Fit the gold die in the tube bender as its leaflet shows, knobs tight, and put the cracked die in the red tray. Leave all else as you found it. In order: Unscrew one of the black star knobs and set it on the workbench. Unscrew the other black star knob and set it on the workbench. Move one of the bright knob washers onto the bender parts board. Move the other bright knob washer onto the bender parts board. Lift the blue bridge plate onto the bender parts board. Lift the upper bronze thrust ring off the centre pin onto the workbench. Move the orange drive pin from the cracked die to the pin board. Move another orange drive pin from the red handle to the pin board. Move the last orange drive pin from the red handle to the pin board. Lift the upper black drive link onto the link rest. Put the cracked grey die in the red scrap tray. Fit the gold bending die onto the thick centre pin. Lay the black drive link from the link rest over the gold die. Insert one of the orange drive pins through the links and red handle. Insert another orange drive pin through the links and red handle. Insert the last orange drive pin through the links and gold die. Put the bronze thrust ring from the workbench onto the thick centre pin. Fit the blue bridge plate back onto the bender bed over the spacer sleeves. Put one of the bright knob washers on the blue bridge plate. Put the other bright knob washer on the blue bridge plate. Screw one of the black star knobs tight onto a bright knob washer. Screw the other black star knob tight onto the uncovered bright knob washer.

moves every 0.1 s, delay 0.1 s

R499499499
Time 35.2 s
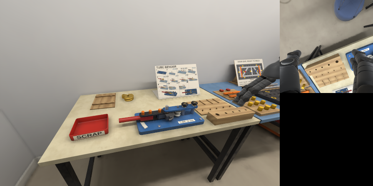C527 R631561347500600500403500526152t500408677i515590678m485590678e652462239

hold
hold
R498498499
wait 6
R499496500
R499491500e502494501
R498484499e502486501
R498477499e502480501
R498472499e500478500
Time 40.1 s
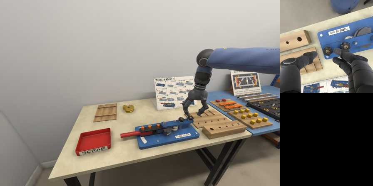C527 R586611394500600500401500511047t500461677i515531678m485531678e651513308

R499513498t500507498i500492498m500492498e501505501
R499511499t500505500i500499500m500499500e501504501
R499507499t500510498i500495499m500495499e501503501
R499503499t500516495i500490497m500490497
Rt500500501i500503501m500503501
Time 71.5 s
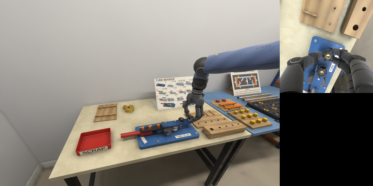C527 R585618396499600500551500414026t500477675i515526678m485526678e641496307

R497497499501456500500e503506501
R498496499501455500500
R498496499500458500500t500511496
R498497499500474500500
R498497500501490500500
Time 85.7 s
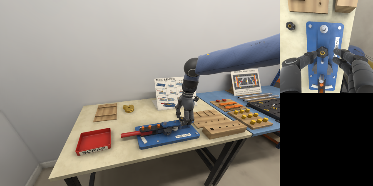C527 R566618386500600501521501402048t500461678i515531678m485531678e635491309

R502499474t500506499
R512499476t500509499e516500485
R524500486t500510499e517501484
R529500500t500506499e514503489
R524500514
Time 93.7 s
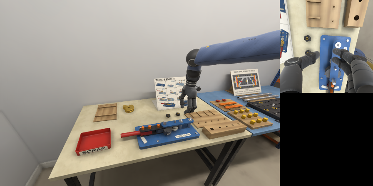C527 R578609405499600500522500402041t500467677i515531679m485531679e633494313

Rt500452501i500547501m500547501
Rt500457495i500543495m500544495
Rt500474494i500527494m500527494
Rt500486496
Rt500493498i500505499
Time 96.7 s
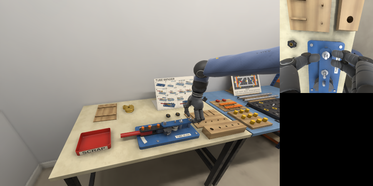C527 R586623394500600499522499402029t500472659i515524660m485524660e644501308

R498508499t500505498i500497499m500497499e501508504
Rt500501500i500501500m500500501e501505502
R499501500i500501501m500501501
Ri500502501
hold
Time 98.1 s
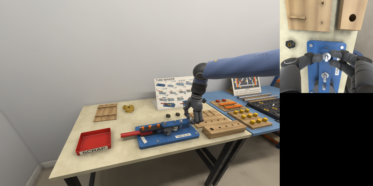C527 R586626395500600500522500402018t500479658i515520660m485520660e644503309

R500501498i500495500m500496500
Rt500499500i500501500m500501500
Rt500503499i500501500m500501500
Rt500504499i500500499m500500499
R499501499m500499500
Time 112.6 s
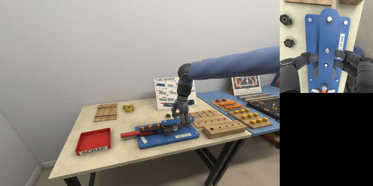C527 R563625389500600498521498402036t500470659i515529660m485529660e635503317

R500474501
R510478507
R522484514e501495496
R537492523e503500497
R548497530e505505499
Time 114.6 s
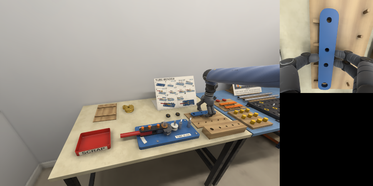C527 R634645434500600497521497402036t500470659i515529660m485529660e633527329

R498500499
hold
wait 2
R499501499t500506497i500494498m500495498
Rt500500501i500499500m500499500
R499500498t500499500i500501500m500501500
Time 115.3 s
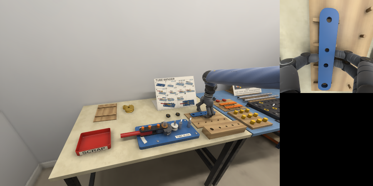C527 R634646435500600498521498402037t500469658i515529660m485529660e633528329

Rt500498500i500503500m500503500
R499500499t500497500i500504500m500504500
R499497499
R499491499
R498483499
R498478499
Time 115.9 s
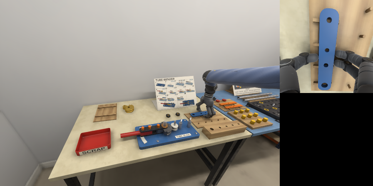C527 R634645435500600498521498402044t500466658i515533660m485533660e633528329

R497477498
R489471494
R477465488
R462465479
R451470473
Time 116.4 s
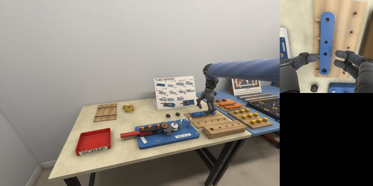C527 R629632432500600498521498402045t500466658i515533660m485533660e634519325

R444476471500500501500
R443481470e503485490
R442485470
R440487469
R440488469
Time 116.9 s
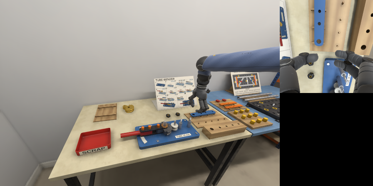C527 R602620418501600499521499402045t500466658i515533660m485533660e638508318

R440489469500500501500e489480498
R440491469e485478499
R439492468e486486503
R440495468e488496507
R440496469e486498509
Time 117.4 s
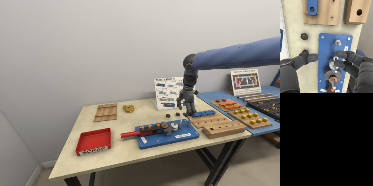C527 R572615402501600500521500402045t500466658i515533660m485533660e633499316

R440499469e484499511
R443501470e483500512
R454505476
R466510483
R482515491
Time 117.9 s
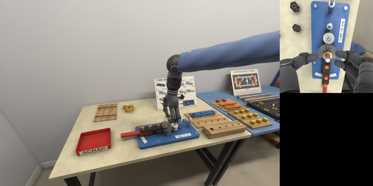C527 R544615386501600500521500402045t500466658i515533660m485533660e625497321

R493518496
R499519499
R499519499
R499519499
R498516499501500500500
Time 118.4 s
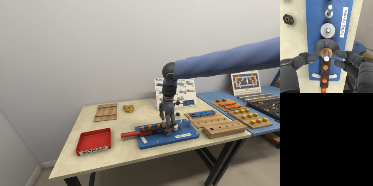C527 R539624384500600499521499402045t500466658i515533660m485533660e623503325

R499509499
R499502499
hold
hold
hold
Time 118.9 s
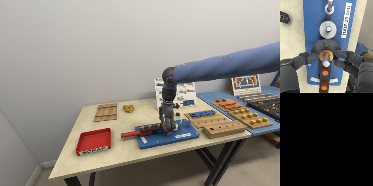C527 R540629384500600500521500402045t500466658i515533660m485533660e624506326

R499499500t500506500i500492500m500492500
R500500499t500510500i500488500m500488500
Rt500506500i500489500m500489500
Rt500498500i500495500m500495500
Rt500499499i500500499m500500499
Rt500502499i500500499m500499499
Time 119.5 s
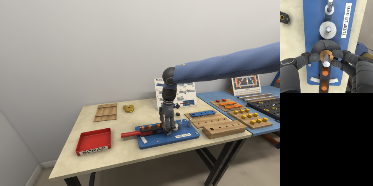C527 R540629384500600500521500402031t500470659i515524661m485524661e624506326

Rt500503499m500500499
Rt500504499i500498499m500498499
Rm500497499
R499497499
R499486499e498492497
R499474500e498485493
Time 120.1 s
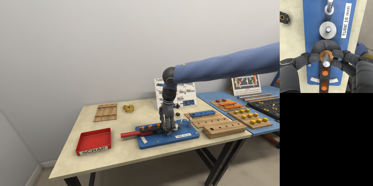C527 R540629384500600500521500402031t500471658i515524660m485524660e624506326

R498466499e499482491
R498467501e498485492
R496475514e490490500
R492486531e480498511
R487501550e468508524
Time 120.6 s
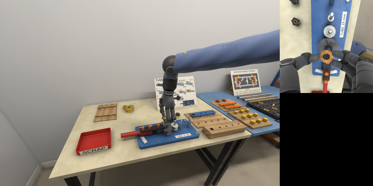C527 R539614388500600500521500402031t500471658i515524660m485524660e622497323

R484515562e459517532
R484527566e455525535
R485534563
R488544554
R490550544
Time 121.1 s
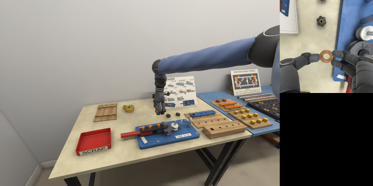C527 R532626419499600498521498402031t500471658i515524660m485524660e601506338

R493548528
R496539513
R499526503
R499516500
hold
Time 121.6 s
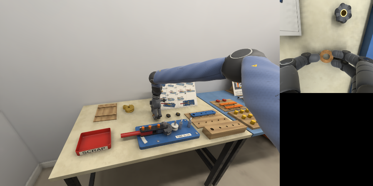C527 R530647430500600499521499402031t500471658i515524660m485524660e592522347

R498502499
hold
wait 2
R499499499t500502500i500498500m500498500
Rt500500501i500499500m500499500
R499498499t500498500i500502500m500502500
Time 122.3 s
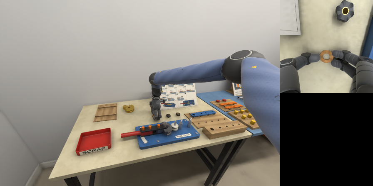C527 R530648430499600500521500402031t500471658i515524660m485525660e592523347

R499496499t500497500i500503500m500503500
R499489499t500496500i500504500m500504500
R499480498t500498500i500504500m500504500e496489498
R499466493e500479493
R498454485t500501500i500502500
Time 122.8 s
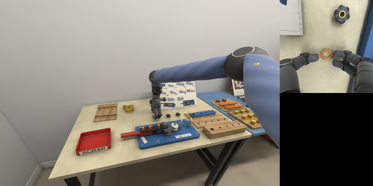C527 R529642429500600500521500402038t500468658i515529660m485529660e592521346

R498450469499501500500
R498453455498501500500
R498460443497500499500
R498468437496500499500e524475478
R497479435496500499500e524480479
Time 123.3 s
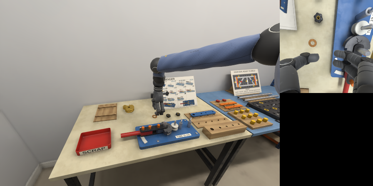C527 R529619409500600499521498402039t500469658i515530660m485530660e602504336

R497487436496500500500e517475478
R497500448e511481484
R498509463497500500500
R498516480
R499517493
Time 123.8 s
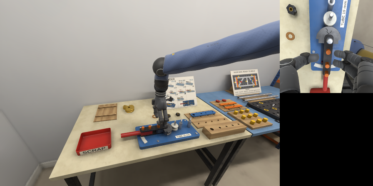C527 R529618383501600495521495402039t500469658i515530660m485530660e611494327

R499517499
R499516499
R498514499
R498513498
R499508499
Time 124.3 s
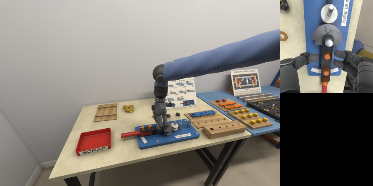C527 R528626382501600494521494402039t500469658i515530660m485530660e612499330

hold
hold
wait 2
R499500499t500506500i500495500m500495500
R499500500
R499500500i500495500m500495500
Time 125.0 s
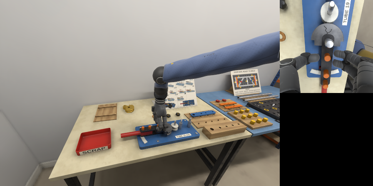C527 R529628382501600494521494402034t500471658i515528660m485528660e612501330

Ri500495500m500495500
Rt500502500i500495500m500495500
Rt500502500i500495500m500495500
Rt500503500i500495500m500495500
Rt500504500i500495500m500495500
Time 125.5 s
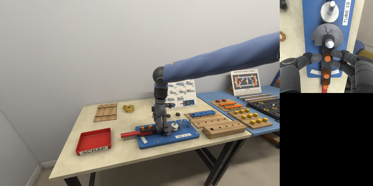C527 R529628382501600494521494402022t500476659i515520660m485520660e612501331

Rt500504500i500495500m500495500
Rt500504500i500495500m500495500
Rt500504500i500495500m500495500
Rt500504500i500495500m500495500
Rt500504500i500498500m500499500
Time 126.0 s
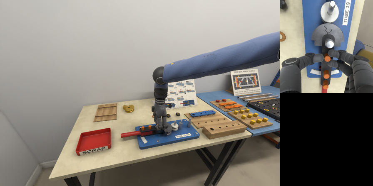C527 R529628382501600494521494402009t500482659i515514660m485513660e612501331

Rt500504500i500501500m500501500
Rt500501499i500498499m500498499
R499497499t500502498i500496498m500496498
R499485499t500503497i500494497m500494497
R499471499e498484492
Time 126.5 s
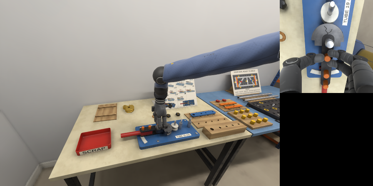C527 R529628382501600494521494402006t500483659i515512660m485512660e612501330

R498462499t500504498m500495498e497478489
R500459499e498479488
R508456500e504478483
R520455501
R539461501
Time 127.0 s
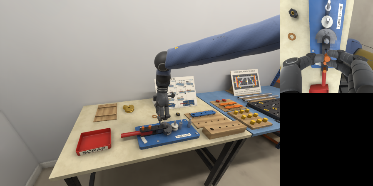C527 R531608382501600494521494402005t500484658i515511660m485511660e613490323

R555470501
R564481502e533493472
R566490502e531497474
R566497502e531501476
R566502501e531505477
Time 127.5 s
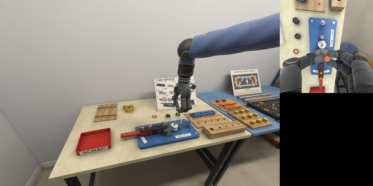C527 R562597384500600494521494402005t500484658i515511660m485511660e628483308

R567505501
R567507501
R566510502
R565513502e522511486
R564516502e520512488
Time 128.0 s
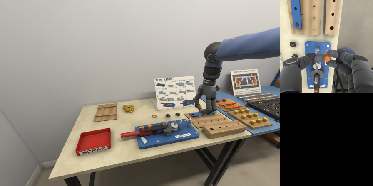C527 R597601385500600494521494402005t500484658i515511660m485511660e645488296

R563519501e519515490
R561524501
R557527501
R544528501500500498500
R528527501
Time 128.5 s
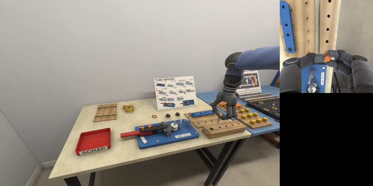C527 R629613387500600494521494402005t500484658i515511660m485511660e656496290

R512519501
R501508500
R497501499
hold
hold
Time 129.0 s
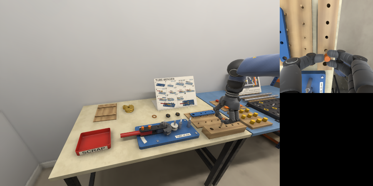C527 R635621387501600493521493402005t500484658i515511660m485511660e658501290

hold
hold
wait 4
R498500499
R498501499
R498503499
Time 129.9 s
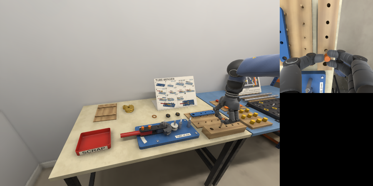C527 R635621387501600494521493402005t500484658i515511660m485511660e658501290

R498503499
R499504499e501503502
R499504499e501503502
R499504499e501504502
R499504499e501506502
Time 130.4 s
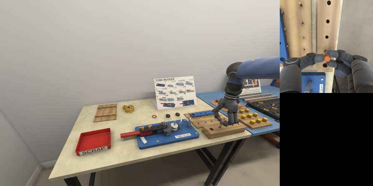C527 R634625387501600494521493402005t500484658i515511660m485511660e659502291

R499504500e501505502
R499504500
R499504499
R498504499
R499504499
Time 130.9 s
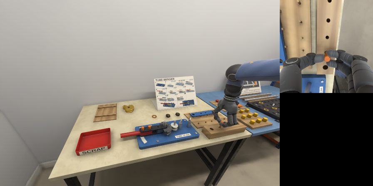C527 R634627387501600493521493402005t500484658i515511660m485511660e659503292

R499504499
R499504499
R498504499
R499504499
R499504499e505511501
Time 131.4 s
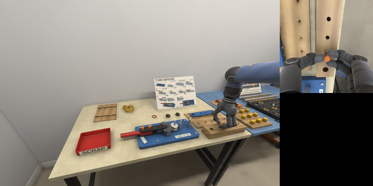C527 R634631387501600493521493402005t500484658i515511660m485511660e659505292

R499504499e506513501
R499504499e505512502
R499504500e504511502
R498504500e504511502
hold
